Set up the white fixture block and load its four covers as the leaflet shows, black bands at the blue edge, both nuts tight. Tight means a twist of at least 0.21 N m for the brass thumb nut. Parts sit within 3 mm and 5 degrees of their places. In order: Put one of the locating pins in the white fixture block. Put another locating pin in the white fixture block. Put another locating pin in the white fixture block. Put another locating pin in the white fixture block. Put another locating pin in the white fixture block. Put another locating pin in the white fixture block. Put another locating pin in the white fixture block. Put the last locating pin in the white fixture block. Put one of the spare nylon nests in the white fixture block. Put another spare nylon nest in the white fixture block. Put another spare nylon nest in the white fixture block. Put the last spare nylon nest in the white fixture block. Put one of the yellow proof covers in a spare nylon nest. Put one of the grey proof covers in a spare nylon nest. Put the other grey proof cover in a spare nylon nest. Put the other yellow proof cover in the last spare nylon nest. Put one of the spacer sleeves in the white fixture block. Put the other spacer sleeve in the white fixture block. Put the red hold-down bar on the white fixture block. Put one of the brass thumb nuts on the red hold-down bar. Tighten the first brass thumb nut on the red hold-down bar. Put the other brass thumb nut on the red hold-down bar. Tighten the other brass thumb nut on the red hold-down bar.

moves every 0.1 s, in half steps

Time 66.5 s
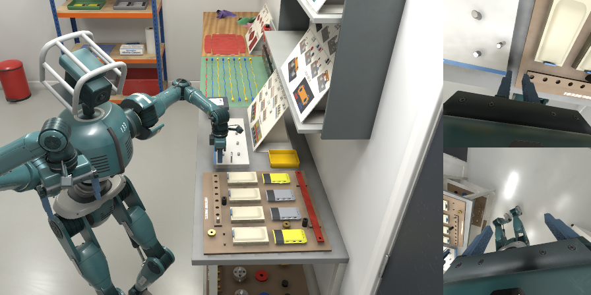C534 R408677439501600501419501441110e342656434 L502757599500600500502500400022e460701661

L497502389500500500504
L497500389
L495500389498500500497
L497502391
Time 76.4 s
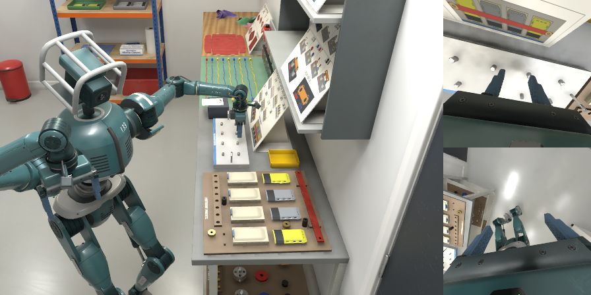C534 R408677439501600501419501441110e342656434 L525758655500600500503500400050e450701665

L509494392500500500506
L509494390
L509496390498498500507
L507496392
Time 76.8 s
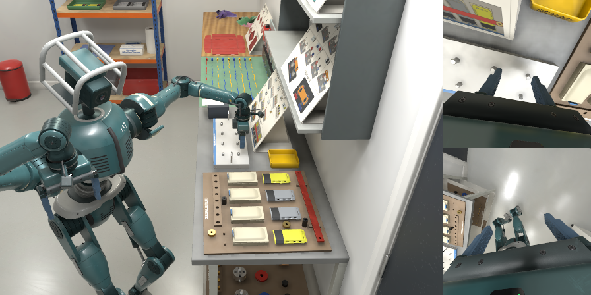C534 R408677439501600501419501441110e342656434 L527757635500600501503501400063e457699663

L507496392498500502506
L507496392
L508496394500500500507
L508498396
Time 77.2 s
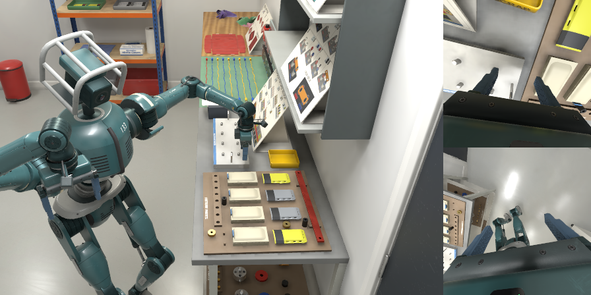C534 R408677439501600501419501441110e342656434 L528756613500600500503500400076e469697657

L508504398500500500505
L506510400
L507516410498498500504
L505522426
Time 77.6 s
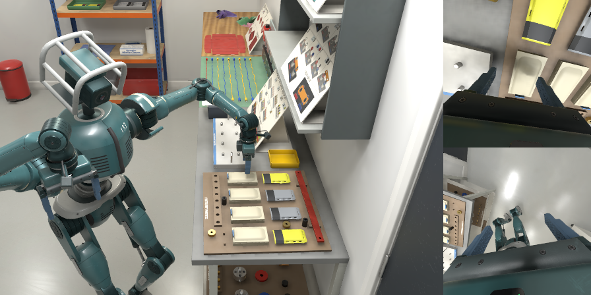C534 R408677439501600501419501441110e342656434 L530758590500600500504500400085e481695648

L504526452
L501524476
L501516492
L500508498
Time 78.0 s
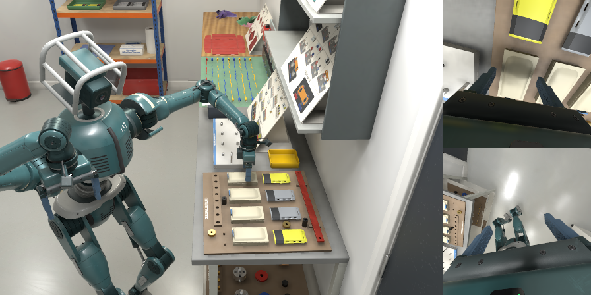C534 R408677439501600501419501441110e342656434 L531763586500600500504500400085e485695644

hold
hold
hold
L500508500
L500518500
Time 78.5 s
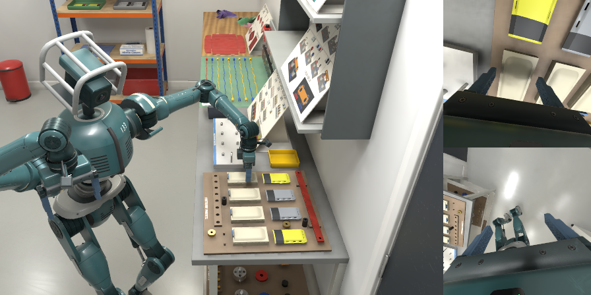C534 R408677439501600501419501441110e342656434 L531764585500600500504500400085e485695644

L498528502e506498497
L498532502502502500500e504498496
L500528500e504500496
L500522500500500500500e504504498
